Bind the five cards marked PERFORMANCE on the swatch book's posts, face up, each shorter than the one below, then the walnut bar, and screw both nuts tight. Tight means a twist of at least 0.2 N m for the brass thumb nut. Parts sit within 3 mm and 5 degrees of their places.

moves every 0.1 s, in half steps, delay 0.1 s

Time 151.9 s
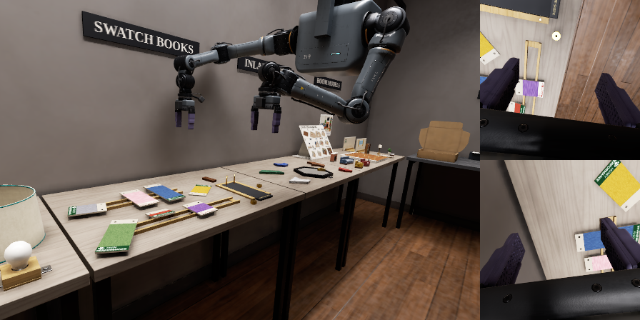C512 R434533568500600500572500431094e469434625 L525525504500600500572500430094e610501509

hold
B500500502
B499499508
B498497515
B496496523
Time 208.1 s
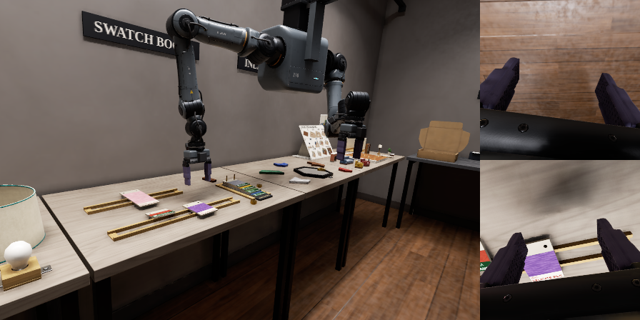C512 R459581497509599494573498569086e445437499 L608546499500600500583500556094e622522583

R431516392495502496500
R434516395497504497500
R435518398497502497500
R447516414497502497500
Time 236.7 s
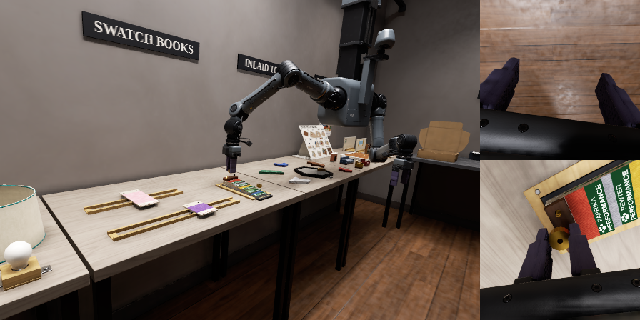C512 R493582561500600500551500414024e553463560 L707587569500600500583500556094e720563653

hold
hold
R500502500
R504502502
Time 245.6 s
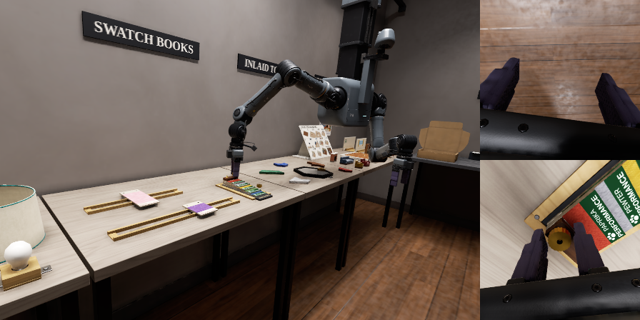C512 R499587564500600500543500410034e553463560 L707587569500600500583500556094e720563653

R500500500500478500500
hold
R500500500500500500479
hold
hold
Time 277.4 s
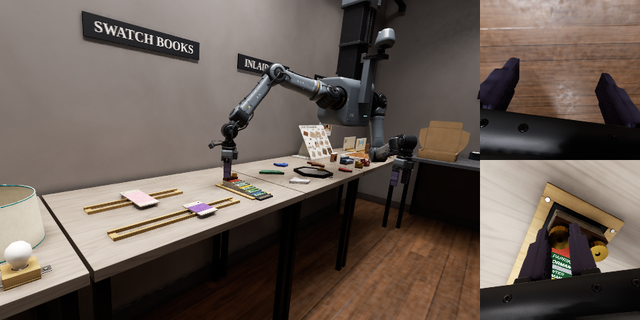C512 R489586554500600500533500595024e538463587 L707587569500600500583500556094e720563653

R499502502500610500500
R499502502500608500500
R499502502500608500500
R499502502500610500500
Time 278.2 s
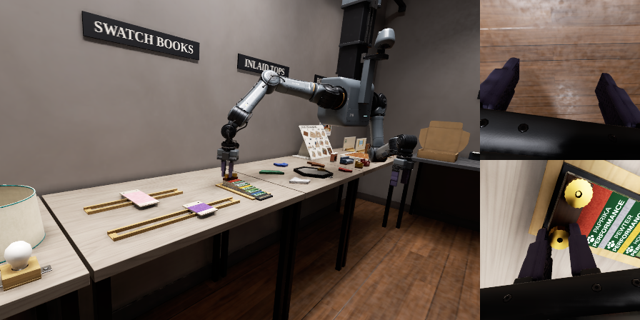C512 R489586554500600500594500467024e534471597 L707587569500600500583500556094e720563653

R502502501500610500500
R502502501500608500500
R500502500500600500510
R500502500500562500500
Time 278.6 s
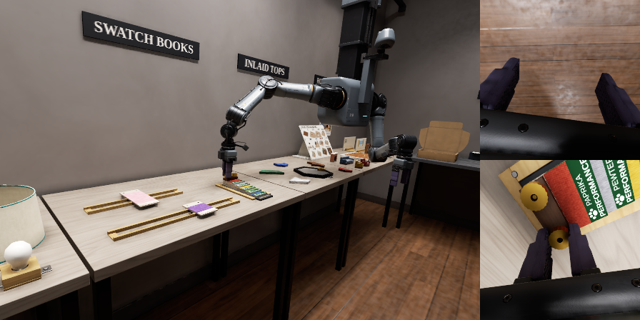C512 R489586554500600500539500408024e532477602 L707587569500600500583500556094e720563653

R500502500500522500500
hold
R501500498499492502500
R500498500499452502500
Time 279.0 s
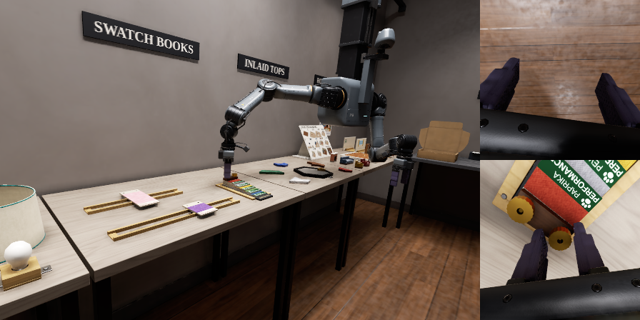C512 R489587554500600500512500401034e532480603 L707587569500600500583500556094e720563653

R500498500500412500500
R501500498500394500500
R500500500500390500500
R500500500500390500500
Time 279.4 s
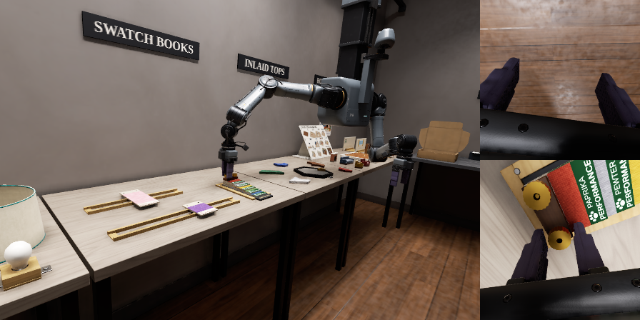C512 R489587554500600500570500429034e533473600 L707587569500600500583500556094e720563653

R500500500500392500500
R500500500500392500500
R500500500500392500500
R500500500500392500500
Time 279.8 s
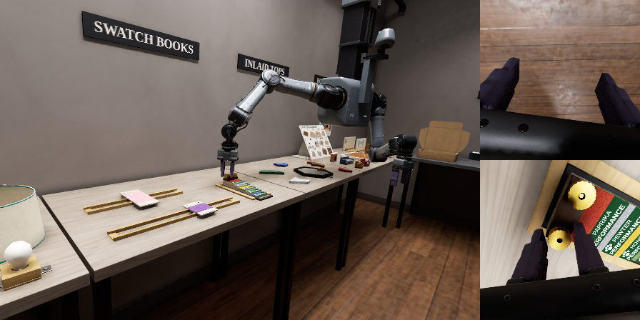C512 R489587554500600500600500494034e534469595 L707587569500600500583500556094e720563653

R500500500500390500500
R500500500500390500500
R500500500500392500500
R500500500500392500500
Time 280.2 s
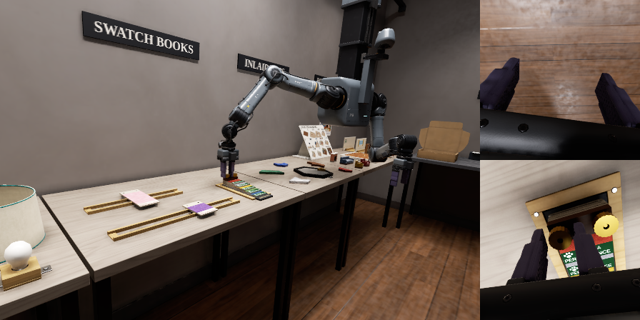C512 R489587554500600500571500571034e537464589 L707587569500600500583500556094e720563653

R500500500500392500500
R500500500500392500500
R500500500500392500500
R500500500498392499500
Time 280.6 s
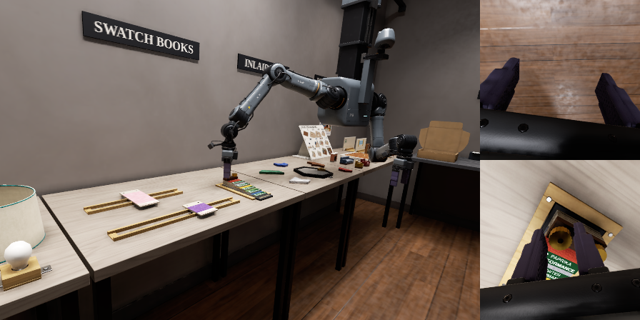C512 R489587554500600501495499600034e540462582 L707587569500600500583500556094e720563653

R500500500498390499500
R500500500500390500500
R500500500500392500500e509502480
R498500499500392500500
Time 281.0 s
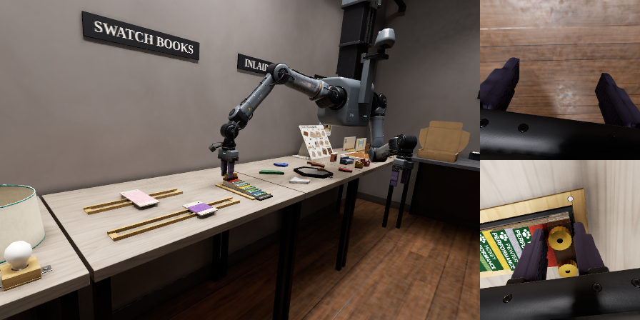C512 R489587554500600500422500563034e543462576 L707587569500600500583500556094e720563653

R498500499500392500500
R500500500498392499500
R500500500498392499500
R500500500500392500500
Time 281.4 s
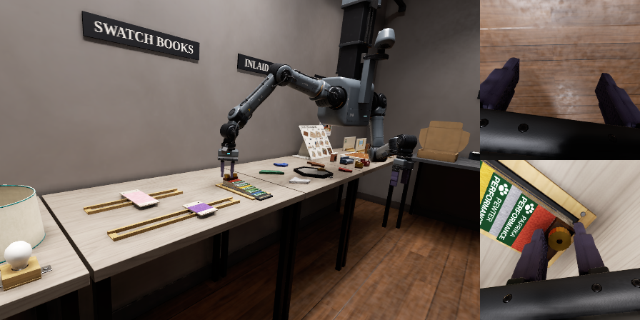C512 R489587554500600500401500485034e545463571 L707587569500600500583500556094e720562653

R500500500500392500500
R500500500500392500500
R500500500500390500500
R500500500500390500500
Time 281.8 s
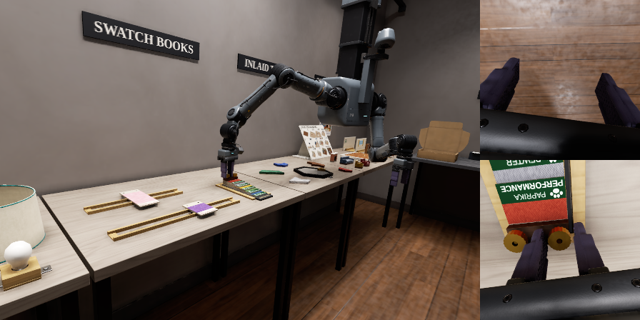C512 R489587554500600500454500411034e548466566 L707587569500600500583500556094e720562653

R500500500500392500500
R500500500500392500500
R500500500500400500500
R500500500500438500500
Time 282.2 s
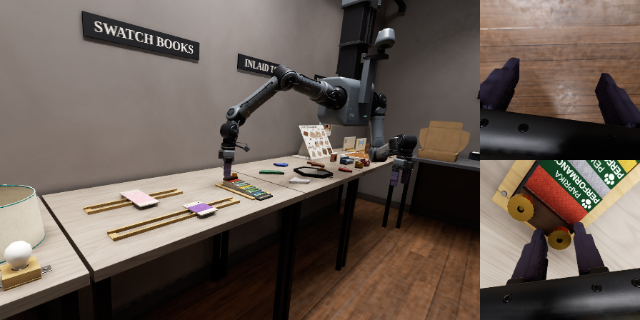C512 R489587554500600500526500403034e549468563 L707587569500600500583500556094e720562653

R500500500500478500500
hold
R500500500500502500479
hold
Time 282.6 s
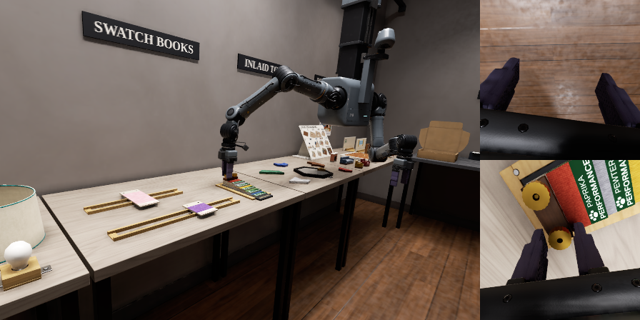C512 R489587554500600500552500414034e550468562 L707587569500600500583500556094e720562653

hold
hold
hold
hold
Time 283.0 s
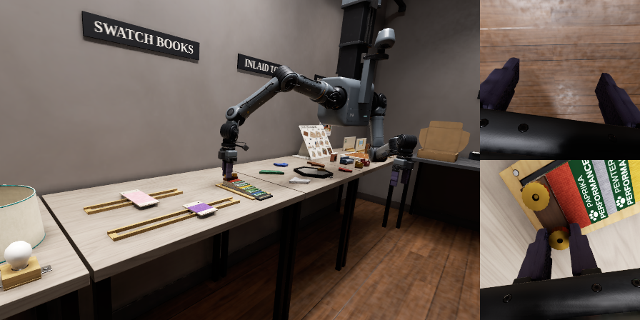C512 R489587554500600500551500414024e550468562 L707587569500600500583500556094e720563653

hold
hold
R500500500500546500500
R500500500500592500500
R500500500500608500500e489486519
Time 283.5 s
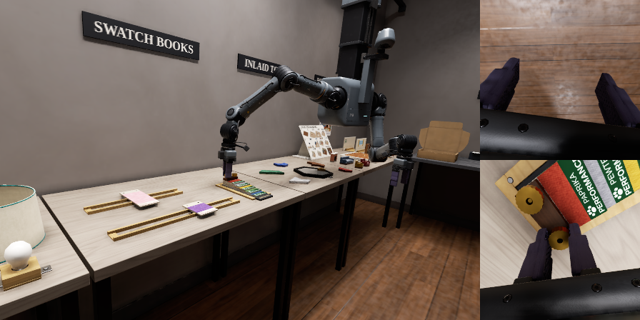C512 R489587554500600500519500402024e549467563 L707587569500600500583500556094e720562653

R500500500500608500500
R500500500500608500500
R500500500500610500500
R500500500500610500500
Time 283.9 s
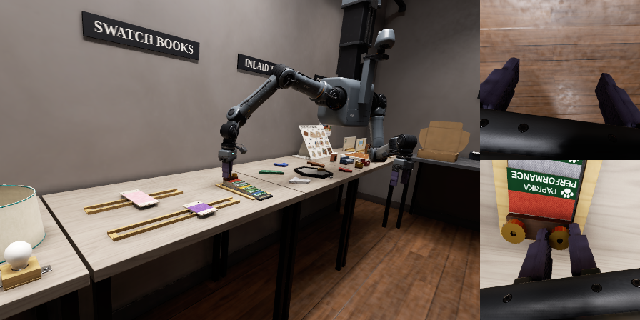C512 R489587554500600500448500414024e547465567 L707587569500600500583500556094e720563653

R501500498500608500500
R501500498500608500500
R501500498498610499500
R500500500498610499500
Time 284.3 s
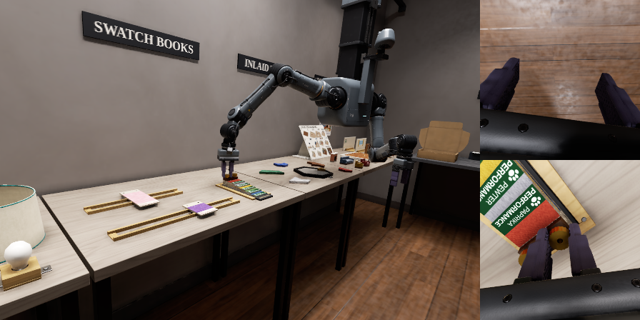C512 R489587554500600500402500481024e545463570 L707587569500600500583500556094e720563653

R500500500500608500500
R500500500500608500500
R500500500500608500500
R498500499500608500500
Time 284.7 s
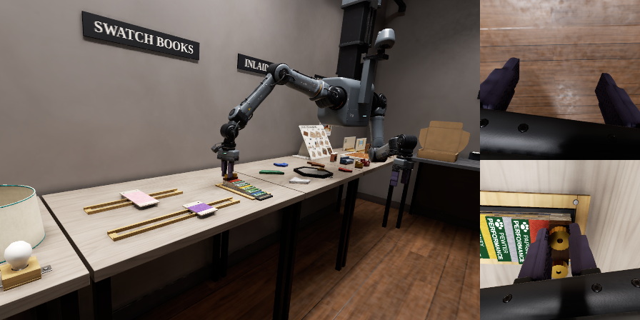C512 R489587554500600500427500568024e542462577 L707587569500600500583500556094e720563653

R498500499500610500500e485500533
R498500499500610500500
R500500500500608500500
R500500500500608500500
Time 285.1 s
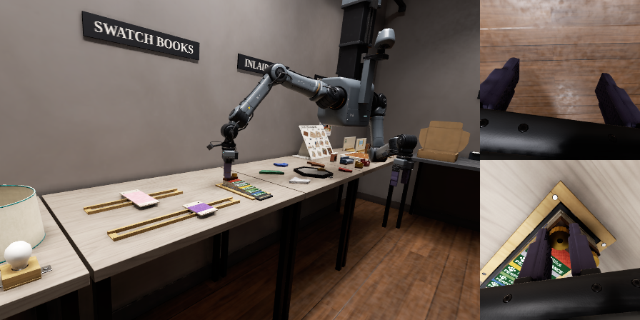C512 R489587554500600500502500600024e539462584 L707587569500600500583500556094e720563653

R500500500500610500500
R500500500500608500500
R500500500500608500500
R500500500500610500500
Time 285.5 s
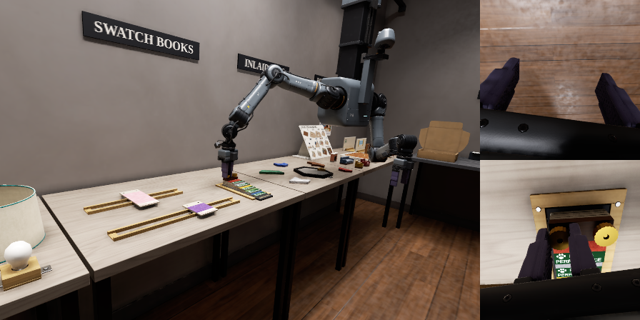C512 R489587554500600500576500565024e536465590 L707587569500600500583500556094e720563653

R500500500500610500500
R500500500500608500500
R500500500500608500500
R498500499500608500500
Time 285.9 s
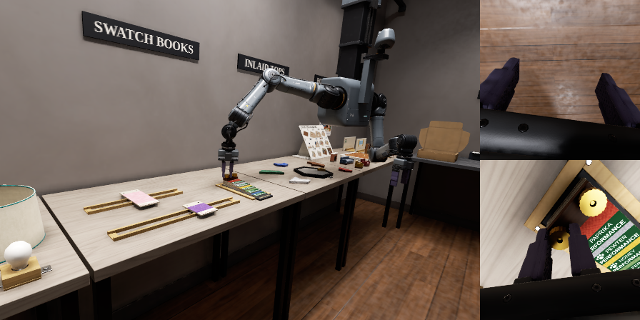C512 R489587554500600500600500498024e535468594 L707587569500600500583500556094e720563653

R499500497500608500500
R501500498499608502500
R501500498499610502500
R500500500500610500500
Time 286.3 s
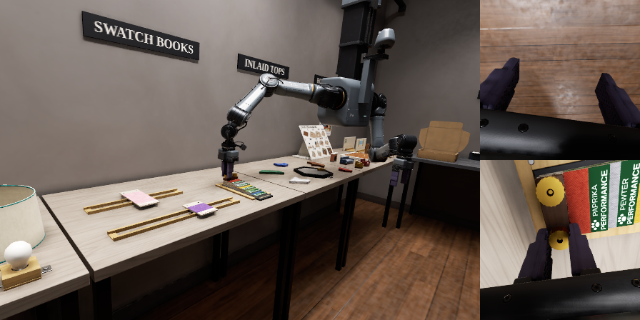C512 R489587554500600500565500424024e533474600 L707587569500600500583500556094e720563653

R500500500500600500510
R500500500500562500500
hold
hold
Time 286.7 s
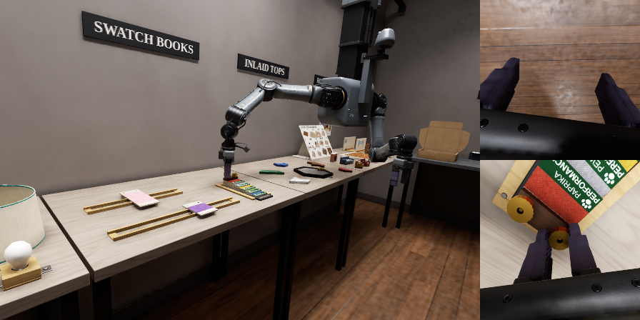C512 R489587554500600500512500401024e532480603 L707587569500600500583500556094e720563653

R499500497500500500500
hold
R500500500500492500500
R500500500500454500500
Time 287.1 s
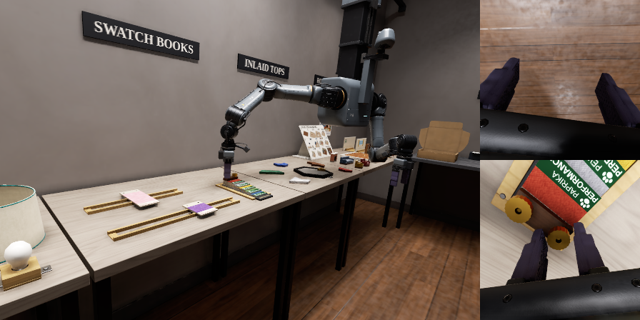C512 R489587554500600500512500401034e532480603 L707587569500600500583500556094e720563653

R500500500500412500500
R500500500500394500500
R500500500500390500500
R502500501500390500500
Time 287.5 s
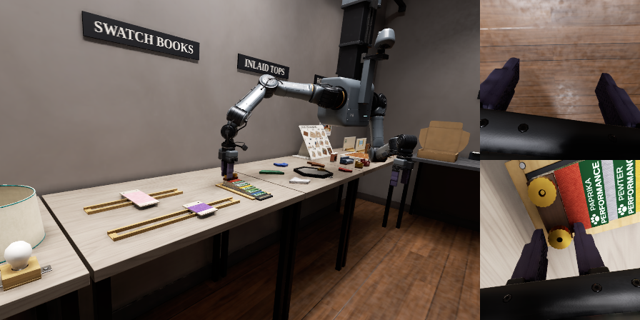C512 R489587554500600500577500437034e533473599 L707587569500600500583500556094e720563653

R502500501500392500500
R500500500500392500500
R500500500500390500500
R500500500500392500500
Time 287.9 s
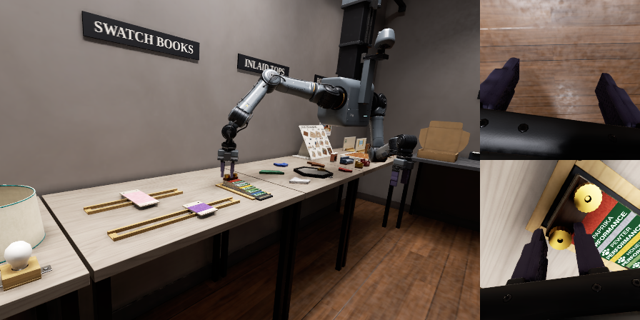C512 R489587554500600500600500505034e534469595 L707587569500600500583500556094e720563653

R500500500500392500500
R500500500500392500500
R498500499500392500500
R500500500500392500500
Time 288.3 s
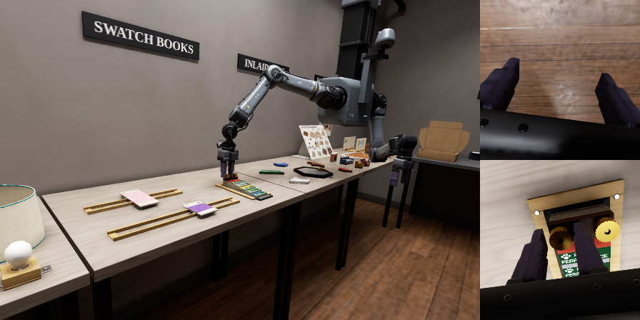C512 R489587554500600500555500584034e537464587 L707587569500600500583500556094e720563653

R500500500500390500500
R500500500500390500500
R500500500500392500500
R500500500500392500500
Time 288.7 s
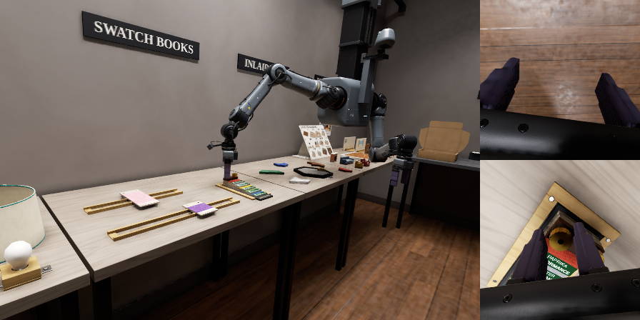C512 R489587554500600500474500597034e540462581 L707587569500600500583500556094e720563653

R500500500500392500500
R500500500500392500500
R500500500498392499500e510500483
R500500500498390499500
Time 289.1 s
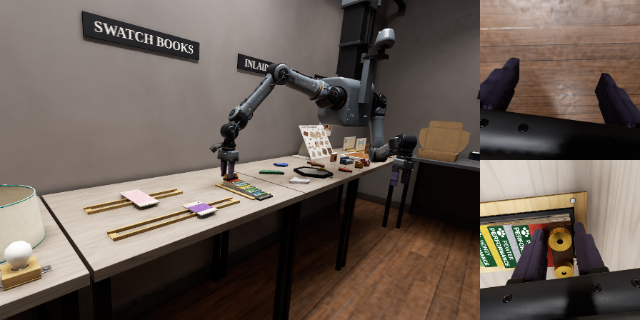C512 R489587554500600500411500546034e543462575 L707587569500600500583500556094e720563653

R500500500500390500500
R500500500500392500500
R500500500500392500500
R500500500500392500500
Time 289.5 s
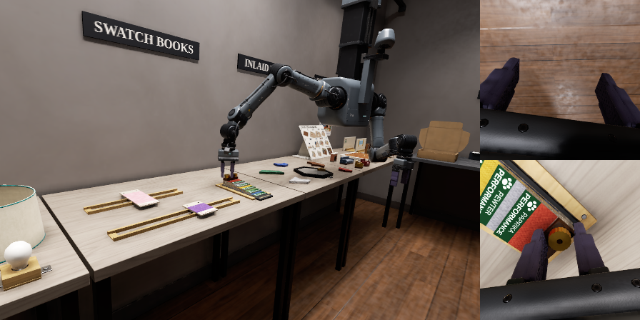C512 R489587554500600500407500464034e545464570 L707587569500600500583500556094e720563653

R500500500500392500500
R500500500500392500500
R500500500500390500500
R500500500500390500500
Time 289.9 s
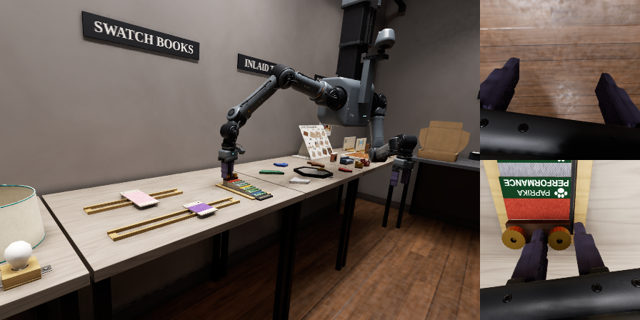C512 R489587554500600500454500411034e547465567 L707587569500600500583500556094e720563653

R500500500500392500500
R500500500500392500500
R500500500500400500500
R500500500500438500500
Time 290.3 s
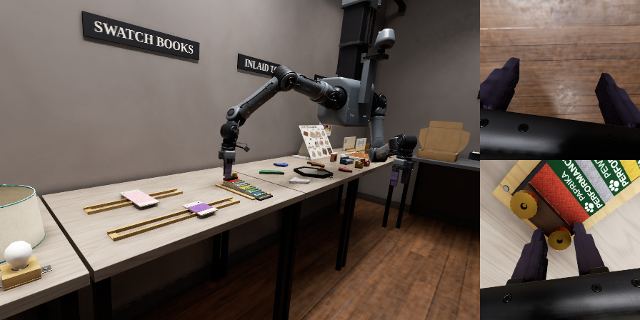C512 R489587554500600500535500406034e549468563 L707587569500600500583500556094e720563653

R500500500500478500500
hold
R500500500500502500479
hold
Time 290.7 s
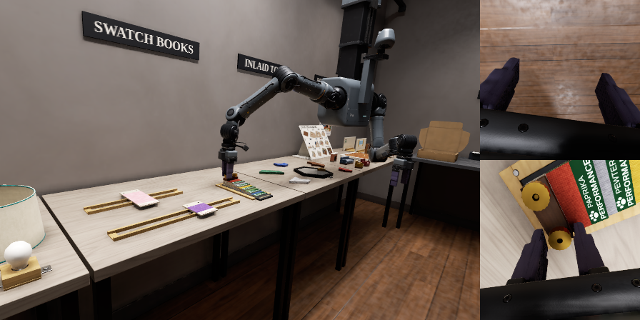C512 R489587554500600500551500414034e550469562 L707587569500600500583500556094e720563653

hold
hold
hold
hold
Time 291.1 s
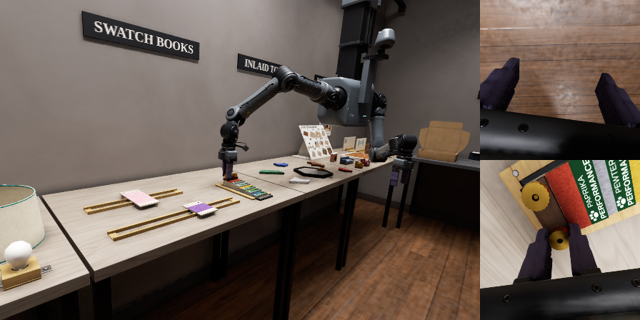C512 R489587554500600500551500414024e550469562 L707587569500600500583500556094e720563653

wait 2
R500500500500546500500
R500500500500592500500e492488514
R500500500500608500500
R500500500500608500500
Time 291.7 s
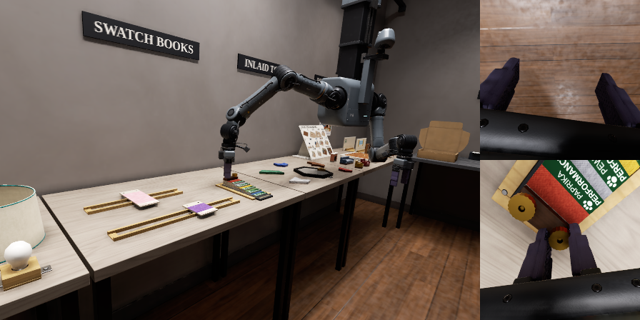C512 R489587554499600500508500400024e549467564 L707587569500600500583500556094e720563653

R500500500500608500500
R501500498500610500500
R499500497500610500500
R499500497498608499500e487490525
